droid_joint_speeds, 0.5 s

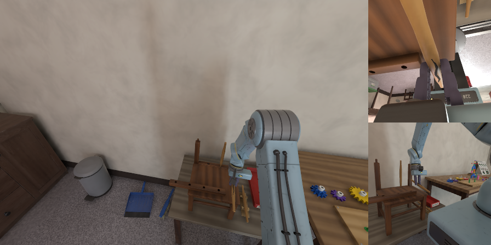R joints -8 43 -5 108 -4 50 -15, 504 50 809, -25 3 -97, -1 -100 -3, 15. Torso joints 482. Camera 26 203 1488, 81 17 -57, 20 -98 0

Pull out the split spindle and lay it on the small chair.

[-0.01, 0.23, -0.01, -0.14, -0.06, 0.09, 0.00, 0.99, 0.000]
